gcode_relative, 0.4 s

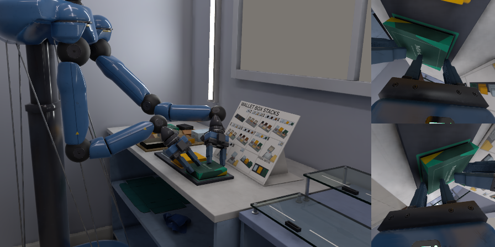R 516 -174 51, 65 -22 -73, 70 56 45, 34. L 608 -131 54, -8 -60 -80, 91 29 -31, 52. Base. Camera 430 -1487 513, 4 98 -21, 100 -4 1

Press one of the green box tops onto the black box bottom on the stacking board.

T1 G91 G1 X-0.5 Y-0.1 Z-4.6 A0.0 B0.0 C0.0 S32.5
T2 G91 G1 X0.2 Y0.0 Z-4.1 A0.0 B0.0 C0.0 S50.9
